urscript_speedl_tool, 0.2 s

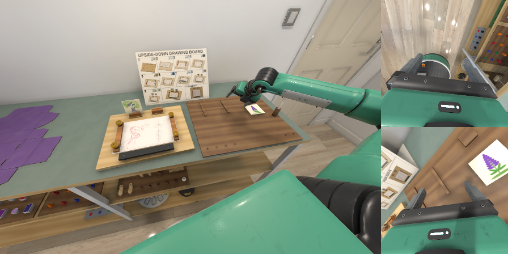R 252 388 584, -14 80 58, 90 35 -26, 101. L -612 442 -181, 1 100 1, -21 0 98, 110. Base. Head -23 46. Camera 486, 0 72 70, 100 0 0

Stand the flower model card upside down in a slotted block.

speedl(in_tool([0.099, 0.214, 0.002, -0.11, -0.12, -1.08]), a=5) # right
rq_move(21) # right
speedl(in_tool([-0.002, 0.001, -0.001, 0.00, 0.00, 0.00]), a=5) # left
rq_move(0) # left
set_base([0.000, 0.000, 0.00])
set_head([0.00, 0.00])
